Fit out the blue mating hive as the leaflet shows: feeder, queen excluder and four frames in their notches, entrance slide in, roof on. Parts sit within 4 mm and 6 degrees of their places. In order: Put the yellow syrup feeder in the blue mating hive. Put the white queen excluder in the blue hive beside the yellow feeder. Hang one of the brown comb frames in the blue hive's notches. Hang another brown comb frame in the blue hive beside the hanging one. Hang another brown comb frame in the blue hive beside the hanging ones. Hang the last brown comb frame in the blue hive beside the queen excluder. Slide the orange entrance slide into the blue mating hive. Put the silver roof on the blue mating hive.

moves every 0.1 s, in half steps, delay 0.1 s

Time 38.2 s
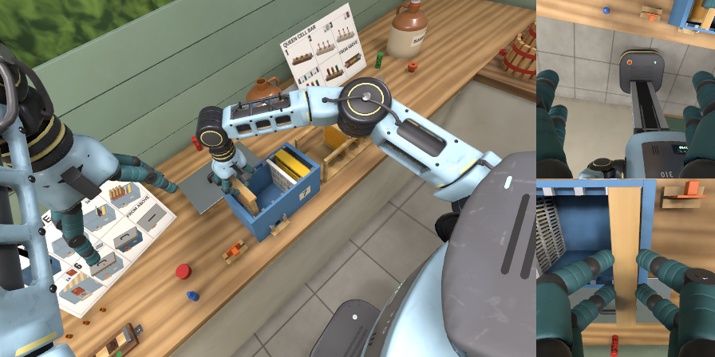C554 R456652353500600500423500436017t519484630i519516631m481516631r481484631e533592349 L438575294500600500565500576112t519566631i519434631m481434631r481566631e463557231

R503572498
R503552498
R503530498
hold
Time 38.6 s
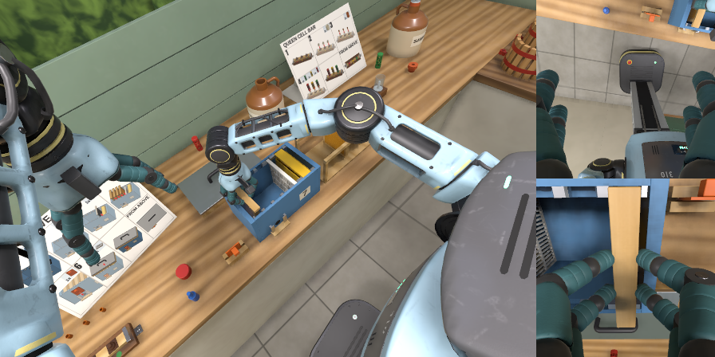C554 R456665353500600500424500436017t519484630i519516631m481516631r481484631e532598350 L438575294500600500565500576112t519566631i519434631m481434631r481566631e463557231

hold
hold
hold
R503506501
R501514502500502500500
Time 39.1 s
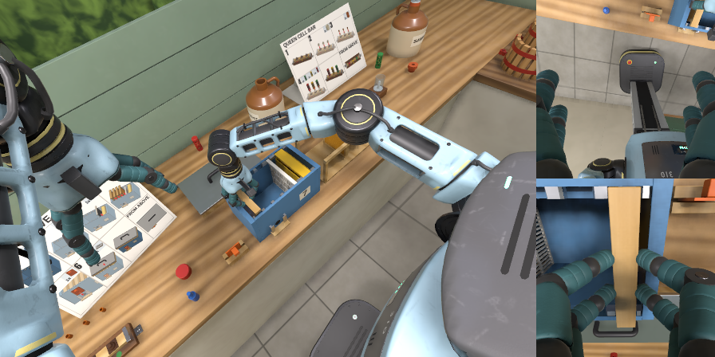C554 R456667353499600500423500436017t519484630i519516631m481516631r481484631e532598350 L438575294500600500565500576112t519566631i519434631m481434631r481566631e463557231

R501516502498502504500
R503512501494502509500
R506510501487500516500
R508508502479500523500
